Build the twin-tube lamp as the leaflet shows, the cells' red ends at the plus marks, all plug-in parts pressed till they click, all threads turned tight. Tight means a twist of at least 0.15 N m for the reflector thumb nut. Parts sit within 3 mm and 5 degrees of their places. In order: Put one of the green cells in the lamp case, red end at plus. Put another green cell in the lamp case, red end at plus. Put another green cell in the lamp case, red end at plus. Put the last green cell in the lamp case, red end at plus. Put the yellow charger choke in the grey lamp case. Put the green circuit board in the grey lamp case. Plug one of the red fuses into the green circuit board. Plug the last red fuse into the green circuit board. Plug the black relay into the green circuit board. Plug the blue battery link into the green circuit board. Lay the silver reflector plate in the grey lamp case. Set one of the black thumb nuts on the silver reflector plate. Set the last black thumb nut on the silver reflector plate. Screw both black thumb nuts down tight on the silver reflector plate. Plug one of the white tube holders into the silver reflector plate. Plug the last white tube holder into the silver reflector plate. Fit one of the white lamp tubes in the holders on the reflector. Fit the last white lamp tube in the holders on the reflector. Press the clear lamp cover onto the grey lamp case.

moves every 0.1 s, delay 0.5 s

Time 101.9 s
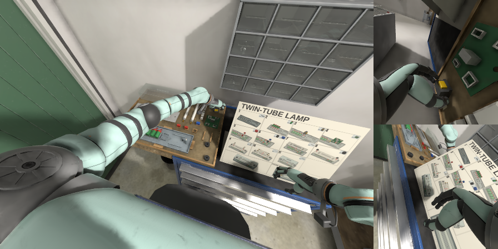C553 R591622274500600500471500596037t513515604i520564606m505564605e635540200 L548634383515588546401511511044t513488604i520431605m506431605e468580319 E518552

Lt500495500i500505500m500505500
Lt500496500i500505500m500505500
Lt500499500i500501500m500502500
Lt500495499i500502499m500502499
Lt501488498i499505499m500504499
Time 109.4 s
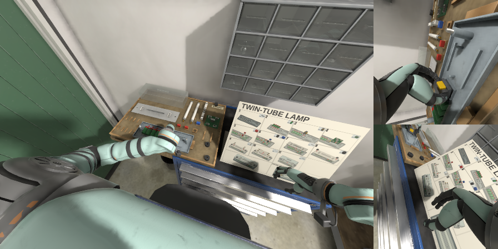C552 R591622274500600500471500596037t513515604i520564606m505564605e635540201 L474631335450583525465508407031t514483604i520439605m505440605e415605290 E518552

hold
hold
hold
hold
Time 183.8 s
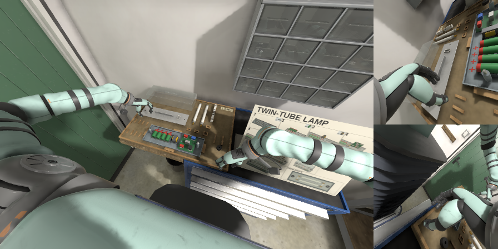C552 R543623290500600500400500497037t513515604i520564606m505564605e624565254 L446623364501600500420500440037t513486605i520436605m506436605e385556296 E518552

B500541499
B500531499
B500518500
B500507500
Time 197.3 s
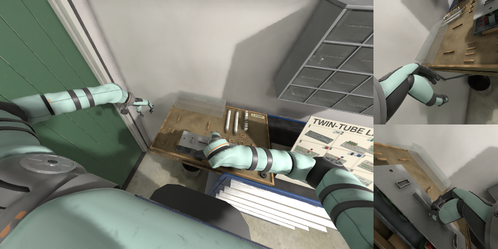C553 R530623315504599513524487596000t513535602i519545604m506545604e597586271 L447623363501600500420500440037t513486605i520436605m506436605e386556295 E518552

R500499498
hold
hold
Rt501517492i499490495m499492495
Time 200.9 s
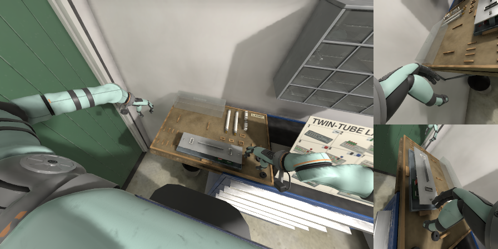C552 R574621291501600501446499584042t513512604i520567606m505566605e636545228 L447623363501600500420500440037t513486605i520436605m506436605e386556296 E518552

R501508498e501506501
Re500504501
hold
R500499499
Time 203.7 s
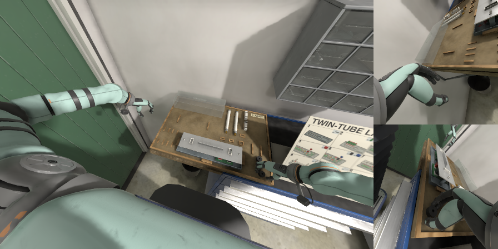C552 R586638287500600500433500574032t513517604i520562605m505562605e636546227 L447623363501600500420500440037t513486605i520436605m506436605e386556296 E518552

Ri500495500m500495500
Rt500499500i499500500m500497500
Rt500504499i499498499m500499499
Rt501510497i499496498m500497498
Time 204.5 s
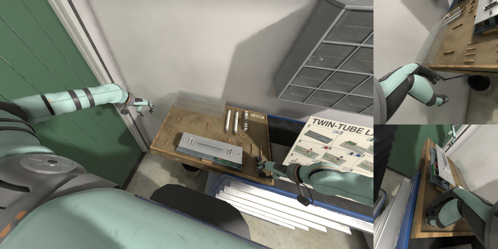C552 R586637287500600500433500574020t513522605i520555605m505553605e636546227 L447623363501600500420500440037t513486605i520436605m506436605e386556296 E518552

hold
hold
R500492499
R499484499
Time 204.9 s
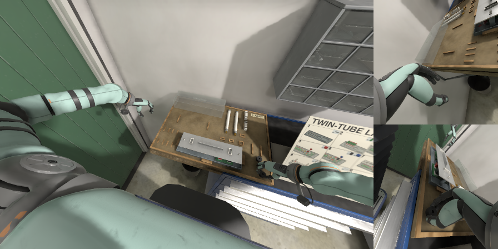C552 R586638287500600500433500574017t513525604i520555605m505553605e636546227 L447623363501600500420500440037t513486605i520436605m506436605e386556296 E518552

R496472501
R491463505500502500500
R482468512500508500500
R474478519500513500500
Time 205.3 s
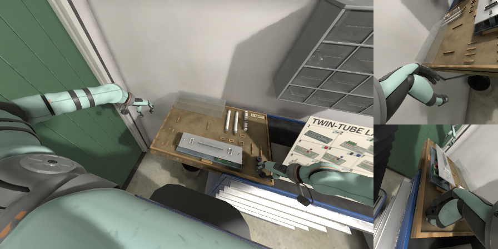C553 R586636287500600500433500574017t513524604i520554606m506553605e636545227 L447623363501600500420500440037t513486605i520436605m506436605e386556296 E518552

R471488523500516500500
R471495523501517500500
R471499523501518500500
R471500522501517500500
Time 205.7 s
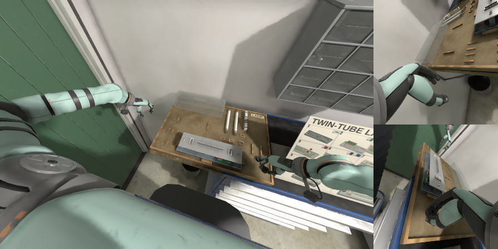C552 R581623290500600500437500578017t513524604i520554606m506553605e636539226 L447623363501600500420500440037t513486605i520436605m506436605e386556296 E518552

R477502517501512500500
R484506510501506500500
R492506504501502500500
R498503500e498503504
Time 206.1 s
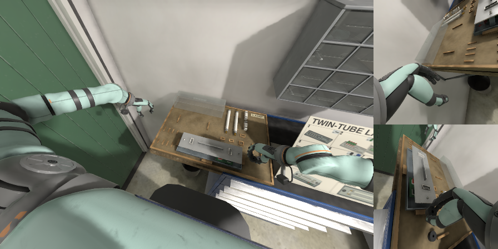C553 R569621300500600500459500591017t513524604i520554606m506553605e634550238 L447623363501600500420500440037t513486605i520436605m506436605e386556296 E518552

Re500498502
hold
hold
hold
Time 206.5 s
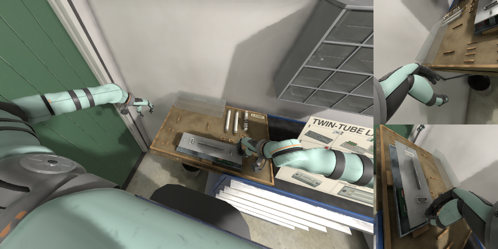C553 R561623306500600500470500595017t513524604i520554606m506553605e630557247 L447623363501600500420500440037t513486605i520436605m506436605e386556295 E518552

hold
R502500498500500502500
R503502498500500504500
R502504498
R500505498
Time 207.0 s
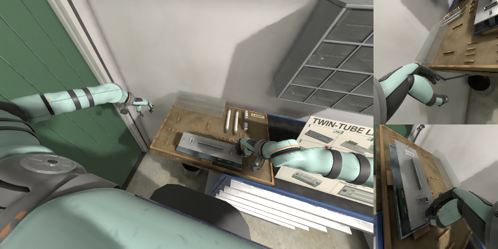C553 R561623306500600501470499595017t513524604i520554606m506553605e630556248 L447623363501600500420500440037t513486605i520436605m506436605e386556295 E518552

R500504499
hold
hold
hold
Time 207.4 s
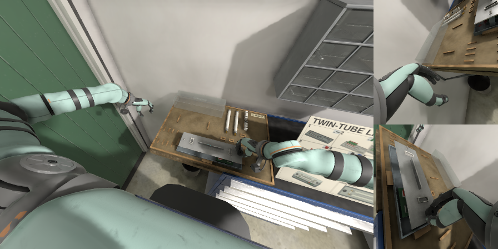C553 R562624306497600501470498595017t513524604i520554606m506553605e631557246 L447623363501600500420500440037t513486605i520436605m506436605e386556295 E518552

hold
Rt500506498i500497499m500498499
Rt499500500i500499500m500499500
Rt500499500i500501500m500501500
Rt500499500i500502500m500502500
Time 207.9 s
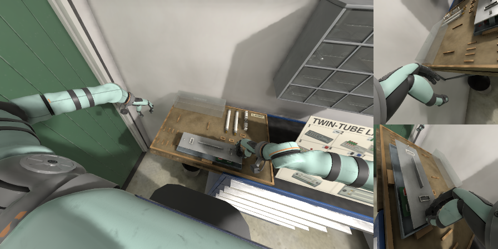C553 R562625306497600501470498595020t513522604i520555606m506554605e630558246 L447623363501600500420500440037t513486605i520436605m506436605e386556295 E518552

Rt500498500i500503500m500503500
Rt500498500i500503500m500503500
Rt500492500i500509500m500509500
Rt500491500i500510500m500511500
Rt500493500
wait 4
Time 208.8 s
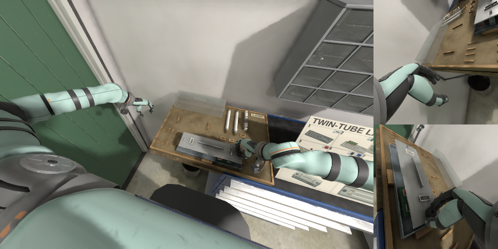C553 R562625306497600501470498595035t512515604i520563606m506562605e630558246 L447623363501600500420500440037t513486605i520436605m506436605e386556295 E518552

R500498498
R500497498
R500495499
R500492499
R500488499
R510487498500504500500
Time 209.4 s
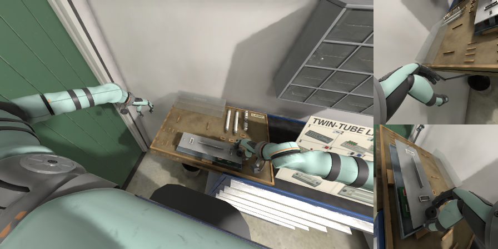C553 R562625306497600501470498595042t512512604i520567606m506567605e630558246 L447623363501600500420500440037t513486605i520436605m506436605e386556295 E518552

R527491497500510499500
R538496496499515499500
R541499496499517499500
R538506496500517498500
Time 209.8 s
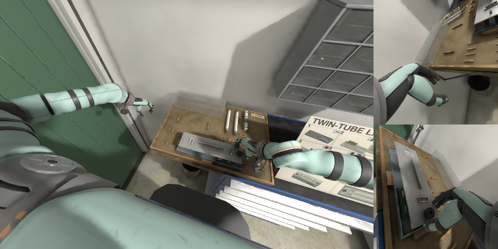C553 R561622306497600501470498595042t512512604i520567606m506567605e631556246 L447623363501600500420500440037t513486605i520436605m506436605e386556295 E518552

R534517497500514498500
R526523498500510499500
R514522499
R505516499e498508502
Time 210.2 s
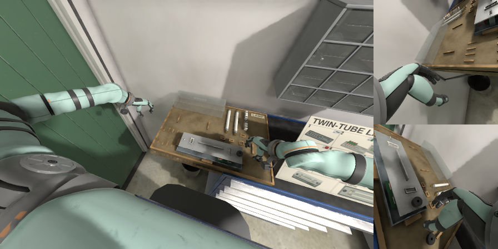C553 R576620305498600500490500599042t512512604i520567606m506567605e634552237 L447623363501600500420500440037t513486605i520436605m506436605e386556295 E518552

R501508498
R500503498
R500500499
hold
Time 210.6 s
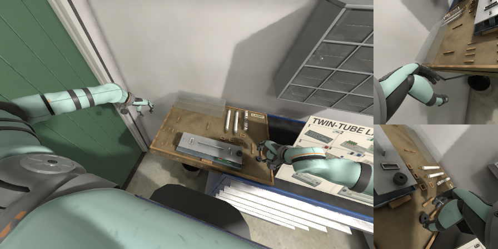C553 R587629304499600500505500600042t512512604i520567606m506567605e635556233 L447623363501600500420500440037t513486605i520436605m506436605e386556296 E518552

hold
R500499499
hold
hold
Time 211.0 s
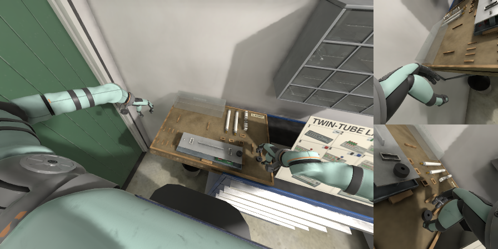C553 R588632304499600500505500600042t512512604i520567606m506567605e635557233 L447623363501600500420500440037t513486605i520436605m506436605e386556295 E518552

R501505498t500504500i500497500m500497500
R502511498500500499500t500505500i500495500m500495500
R502510498t500503500i500498500m500499500
R501506498t501508499i500496499m499497499
R500502499t500501500m500499500
Rt500505499i500495499m500496499
R500499499t500498500i500500501m500499500
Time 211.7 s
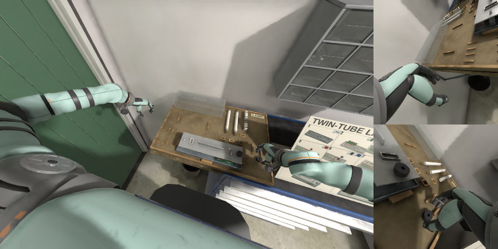C553 R588634304500600500505500600039t512514604i520566606m506565605e634559233 L447623363501600500420500440037t513486605i520436605m506436605e386556296 E518552

Ri500501500
Rt500500501i500499501m500499501
Rt500503501i500495500m500496501
Rt500504500
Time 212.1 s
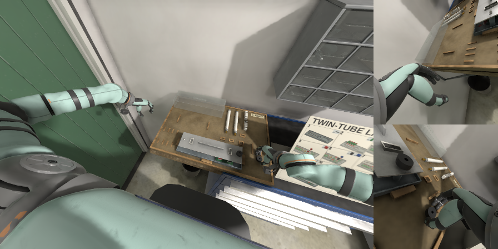C553 R588637304500600500505500600029t513519604i520560605m506562605e634560233 L447623363501600500420500440037t513486605i520436605m506436605e386556296 E518552

Rt500505500i500493500m500495500
Rt500505500i500494500m500494500
Ri500494500m500494500
Rt500499499i500499499m500494499
Rt500505499i499496499m500498499
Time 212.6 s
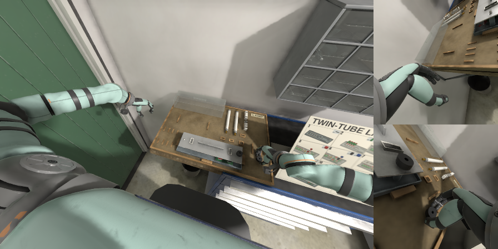C553 R588637304500600500505500600025t513521605i520557606m506559606e634560233 L447623363501600500420500440037t513486605i520436605m506436605e386556296 E518552

Rt501511497i499494498m500497498
Rt501514497
Rt501512497m499496498
hold
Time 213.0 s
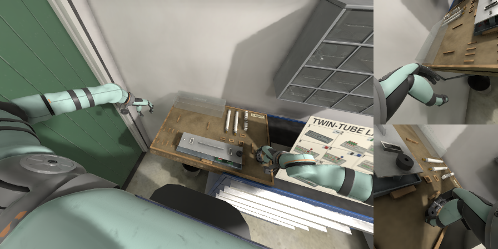C553 R588637304500600500505500600020t513521605i520553606m506554606e634560233 L447623363501600500420500440037t513486605i520436605m506436605e386556295 E518552

Ri499494498
hold
hold
R501493499
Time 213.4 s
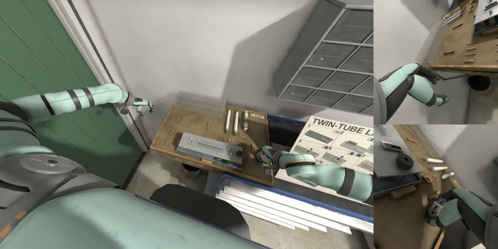C553 R588637304500600500505500600018t513523605i520553606m506554605e634560233 L447623363501600500420500440037t513486605i520436605m506436605e386556296 E518552

R500484499
R497471500
R491460501
R479462503499498500500
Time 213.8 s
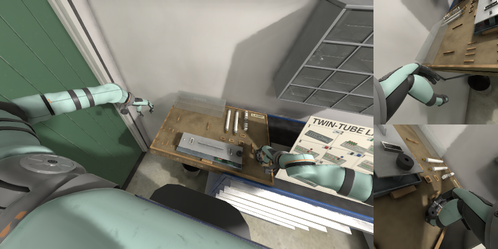C553 R588637304500600500505500600017t513523604i521553606m505554605e634560233 L447623363501600500420500440037t513486605i520436605m506436605e386556296 E518552

R467470507499496500500t501513497i498493498m500495498e495491524
R457483510500495500500t501511497e489503535
R452494511500494500500t501513497e484510541
R451498511500494501500t501511497
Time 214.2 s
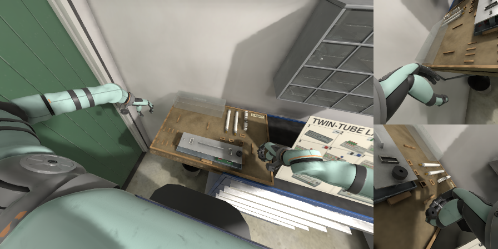C553 R586625305500600500505500600017t513523604i521553605m505554605e635553233 L447623363500600500420500440037t513486605i520436605m506436605e386556296 E518552

R450498511500494501500t501513496
R450498510500494500500t501514496i499492498
R451499510501495500500t501512496i499493498
R451499510501495500500t501513496i499492497m500494498
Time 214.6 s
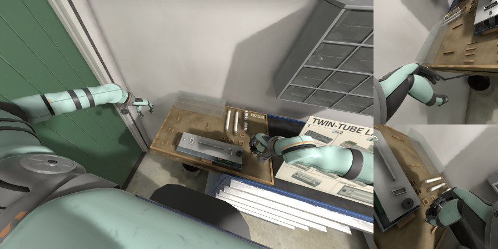C552 R569618309501600500498500600017t513523605i520553606m505554605e631554247 L447623363500600500420500440037t513486605i520436605m506436605e386556296 E518552

R451498510500494500500t501514496i499491497
R452498511500494501500e462504531
R452499511501494501500
R452498510501494501500
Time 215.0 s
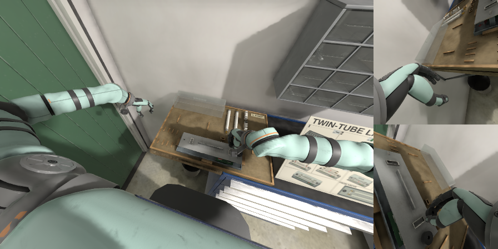C553 R547618314501600500489501599017t513524604i520553606m505554605e618560265 L447623363500600500420500440037t513486605i520436605m506436605e386556295 E518552

R452498510501495501500
R454500510501495501500
R458503509501495501500
R471508506501496501500
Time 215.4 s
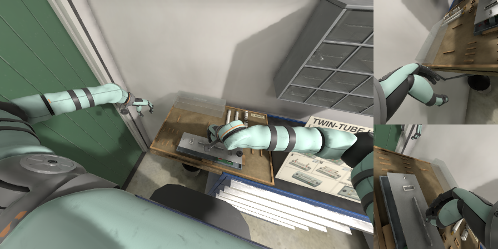C553 R525618319501600499480501598017t512524604i521552605m505554605e601563279 L447623363501600500420500440037t513486605i520436605m506436605e386556295 E518552

R485511503
R496509500
R500504499t502512497i498493498m500495498
R502500499t501510498i498494499m500496499
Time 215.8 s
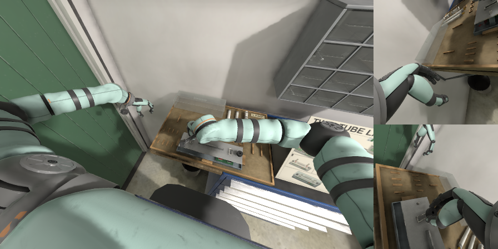C553 R504619324501600499473501596017t512524604i521552605m505554605e583565287 L447623363501600500420500440037t513486605i520436605m506436605e387556295 E518552

hold
hold
Ri499493498
hold
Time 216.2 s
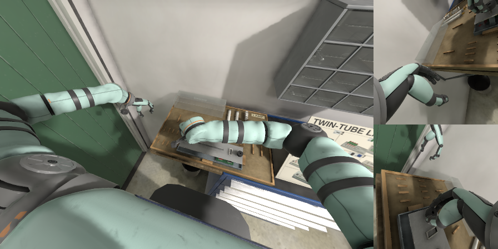C553 R500623325500600500471500596017t512524604i521552605m505554605e579568287 L448623363501600500420500440037t513486605i520436605m506436605e387556295 E518552

hold
hold
hold
hold
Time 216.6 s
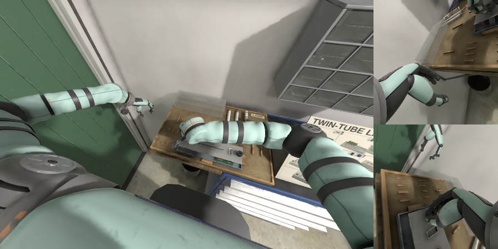C553 R500623325500600500471500596018t512523605i520553606m505554606e580569287 L448623363501600500420500440037t513486605i520436605m506436605e387556295 E518552

R501499498
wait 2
R501499499
R500501499499500500500
R500504499
R501505499
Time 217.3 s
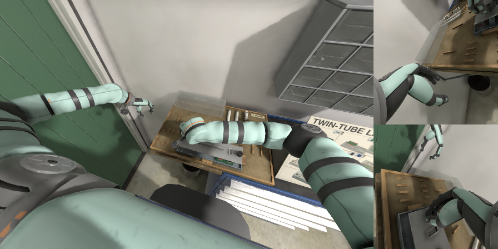C553 R500623325500600500471500596017t512523605i520553606m505554606e580569287 L448623363501600500420500440037t513486605i520436605m506436605e387556295 E518552

R501503498
R501502498t502512497
hold
hold
Rt502513496i498492497m501495498
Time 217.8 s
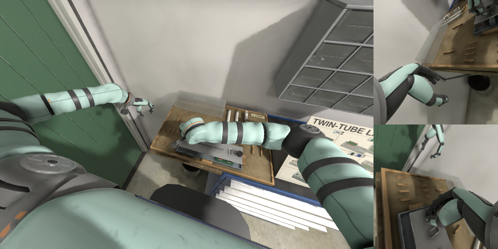C553 R500625326500600499471501596017t512523605i520552606m505554606e579569287 L448623363501600500420500440037t513486605i520436605m506436605e387556295 E518552

Rt502514496
Rt502515496i498491497m500494498
hold
Rt501511497i499494498m500496498
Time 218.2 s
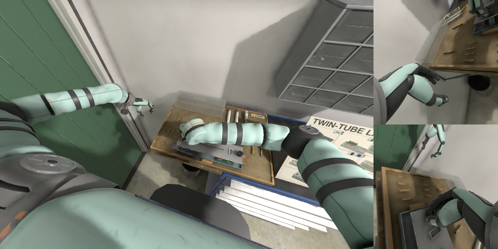C553 R500625325500600499471501596017t513523605i520552606m505554605e579570286 L448623363501600500420500440037t513486605i520436605m506436605e387556295 E518552

Rt500504499i500498499m500499499
Rt500499500i500501500m500501500
Rt500499500i500501500m500501500
Rt500498500i499502500m500502500
Rt500498500i499502500m501503500
Rt500494500i500507500m501506500
R501498499t500492500i500511500m500508500
Rt500495500i500508500
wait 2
Ri500499500
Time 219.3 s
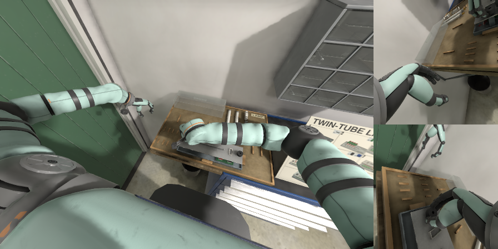C553 R500626325500600499471501596025t512520605i520557606m506558605e579570286 L448623363501600500420500440037t513486605i520436605m506436605e387556295 E518552

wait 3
R500496499
R500493499
R501489498
R503486497500498500500
R509485496500487500500e517486500
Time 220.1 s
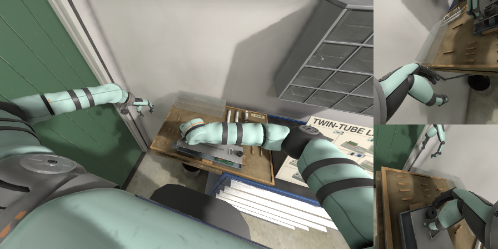C553 R500625325500600499471501596037t512515605i520564606m506564605e579570286 L448623363501600500420500440037t513486605i520436605m506436605e387556295 E518552

R516486494500476500500e529483496
R520490493500470501500
R519494493500468501500 L504497497500501500500
R518498493500468500500 L517493487500507500500
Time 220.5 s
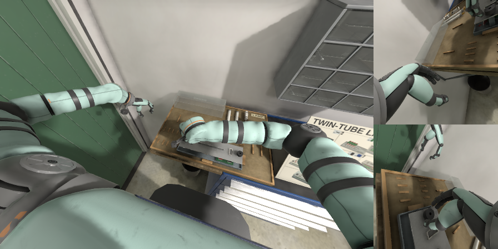C553 R500622325500600499470501595037t512515605i520564606m506564605e580568287 L448623363501600500420500440037t513486605i520436605m506436605e387556295 E518552

R517499494500468500500 L531489476500513500500
R517499494500467501500 L537492472500516500500
R517498493500467501500 L537496472500518500500
R517498494500468501500 L537497472500518500500
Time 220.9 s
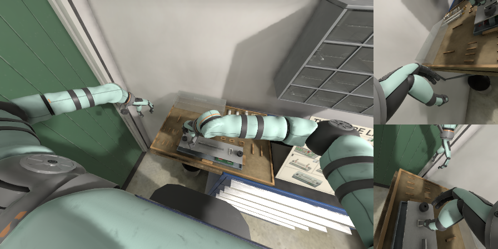C553 R507618323500600500434500575037t512515605i520564606m506565605e593561284 L448623363501600500420500441037t513486605i520436605m506436605e386556295 E518552

R517499494499468500500 L538497472500518500500
R517499494499468500500 L538497473500518500500
R517499493500468501500 L538497473500517500500
R517499493500467500500 L537498472500517500500
